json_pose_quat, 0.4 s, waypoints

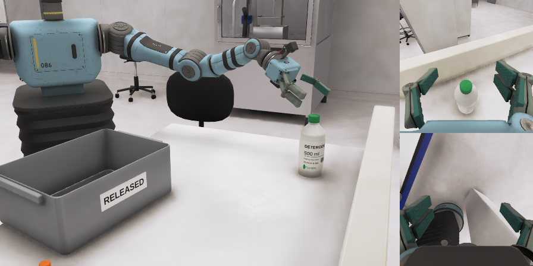R 555 -355 1006, 7 -11 -99, -23 -97 9, 120. L 624 614 1123, 85 30 -44, 33 -94 0, 104. Camera 1511 -28 1390, -89 32 -33, 34 94 -1
{"right": {"position": [0.555, -0.355, 1.006], "rotation": [0.049, 0.991, -0.115, 0.039], "gripper": 0.120}, "left": {"position": [0.624, 0.614, 1.123], "rotation": [0.089, -0.836, -0.142, -0.522], "gripper": 0.104}}

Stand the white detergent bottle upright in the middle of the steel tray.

{"right": {"position": [0.555, -0.355, 0.968]}, "left": {"position": [0.624, 0.614, 1.083]}}
